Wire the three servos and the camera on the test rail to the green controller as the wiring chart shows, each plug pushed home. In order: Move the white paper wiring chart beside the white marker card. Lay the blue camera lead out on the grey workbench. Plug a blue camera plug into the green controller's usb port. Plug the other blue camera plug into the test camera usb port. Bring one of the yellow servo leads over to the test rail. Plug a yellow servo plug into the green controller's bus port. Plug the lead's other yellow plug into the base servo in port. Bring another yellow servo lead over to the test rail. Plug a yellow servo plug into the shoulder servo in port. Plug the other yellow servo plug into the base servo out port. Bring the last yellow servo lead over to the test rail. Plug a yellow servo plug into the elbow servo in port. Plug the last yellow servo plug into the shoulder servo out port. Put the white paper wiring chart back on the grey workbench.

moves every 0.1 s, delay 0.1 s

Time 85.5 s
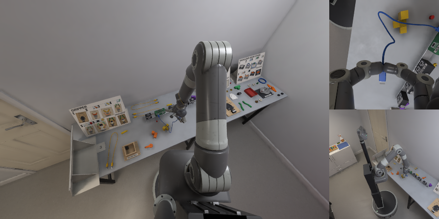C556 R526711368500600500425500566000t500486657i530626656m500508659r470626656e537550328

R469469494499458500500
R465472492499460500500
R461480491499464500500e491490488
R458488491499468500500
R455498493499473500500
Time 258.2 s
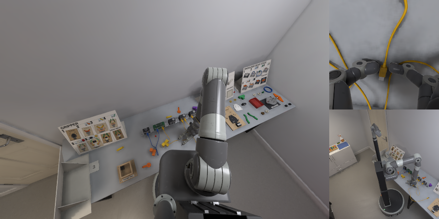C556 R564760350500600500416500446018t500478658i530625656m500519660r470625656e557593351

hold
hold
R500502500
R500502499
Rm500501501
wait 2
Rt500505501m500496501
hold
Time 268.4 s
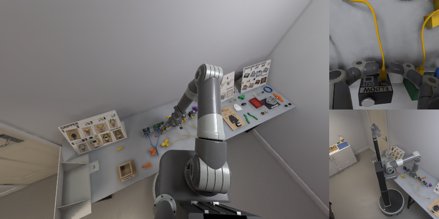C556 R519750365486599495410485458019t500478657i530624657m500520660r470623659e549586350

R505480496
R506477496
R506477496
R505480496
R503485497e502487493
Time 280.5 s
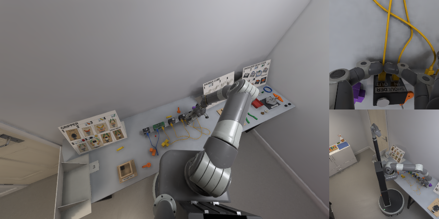C556 R577752393488599495411487456000t500486657i530611667m500509660r470614666e590602341

R495500508500500500500i500495504m500492496r500492505
R497500506498500503500i500494504r500492505
R499501503496500507500t500506497i500494504m500491495r500492505
R501501501493500511500r500492505
R501501500492500513500t500507497i500495502m500490494r500492505
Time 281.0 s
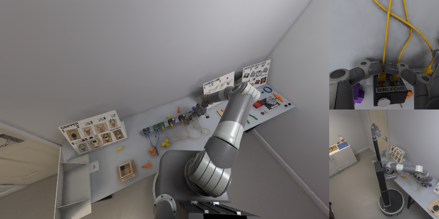C556 R578752392478597490413475456000t500486657i530603672m500509660r470606671e596608338

R501500500495500509500i500496502m500489494r500492504
R500500500498500504500t500504498i500496502m500493496
Rt500503499i500502499m500495498r500501499
R500501499i500505497r500506497
Ri500507496r500508496
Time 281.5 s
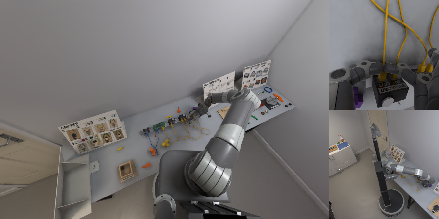C556 R578752392470594485416466458000t500487657i530600674m500509660r470599674e599613336

R499501501t500500499i500510494m500499498r500510494
Rt500495500i500514491m500505499r500515490
R499500501t500492501i500516489m500510500r500516489
Rt500492501i500514490m500510500r500513490
Rt500493501i500509492r500509493
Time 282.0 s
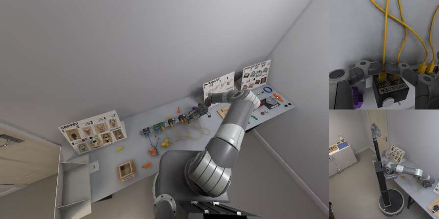C556 R578752392469594485416466458012t500481658i530620661m500517660r470620661e599614336

R500500500t500497500i500505496m500503500
R500499500
R502496500
R504491499
R507484498
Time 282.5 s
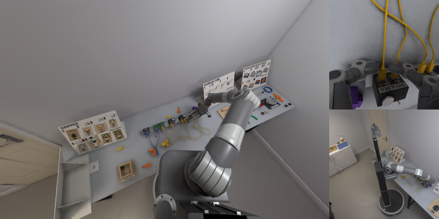C556 R578751392470594485416466458018t500478658i530625657m500519660r470625657e599612336

R509480498
R510478498
R509478498
R508481498
R506485499
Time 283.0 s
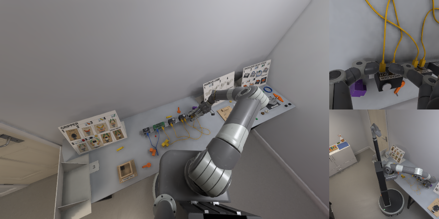C556 R583740391470594486416467458018t500478658i530625657m500519660r470625657e602603332

R503492499
hold
hold
hold
R493495498500501499500t500497500m500504500
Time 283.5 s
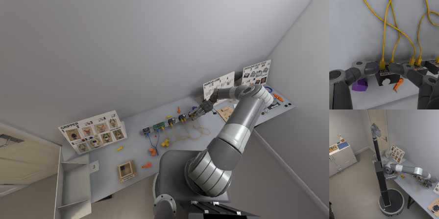C556 R584737391470594485416466458018t500478658i530625657m500519660r470625657e602601332

R483490495500502497500t500492500m500509500
R468481491501504495500m500508500
R456473486502506494500
R447467483502507493500
R442464481502507492500
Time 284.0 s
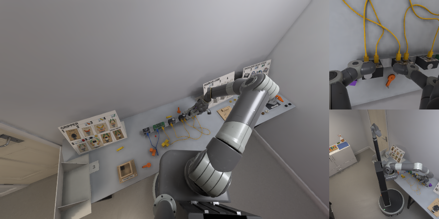C556 R562723384479597491409477466034t500470657i530625657m500528660r470625657e592581332

R439464481502507492500e444444500
R439464481502508492500
R440463481502508492500
R442464482502508492500
R445467483501507493500
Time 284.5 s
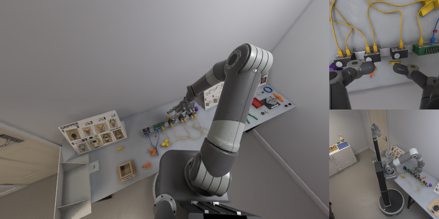C556 R530703374494600498402494480035t500470658i530625657m500528660r470625657e558552328

R451471485501506494500
R464479489501504495500
R479488493500502497500
R490495497499501499500
hold
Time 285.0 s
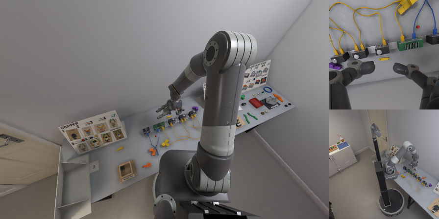C556 R516695369500600500401500486035t500470658i530625657m500528660r470625657e541544321

hold
hold
R496499497500502500500
R490499493500505499500
R478499485500510498500
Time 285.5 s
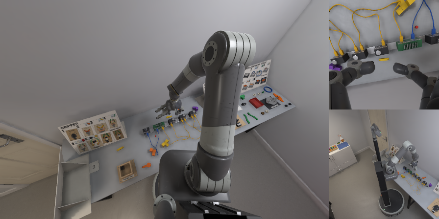C556 R513695367501600499400501492035t500470658i530625657m500528660r470625657e539543320

R468498478500516497500
R458497472500520496500
R453497467499523496500
R449497465499525496500
R446497463498526495500
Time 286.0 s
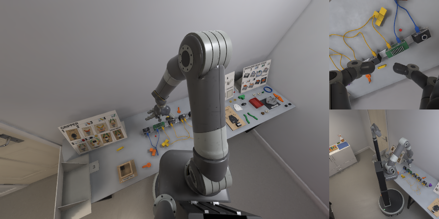C556 R491694352507600497405507529035t500470658i530625657m500528660r470625657e519541313

R445497462498526495500
R445497463497527496500
R445497463497527497500
R446497463496527497500
R446497462496527497500
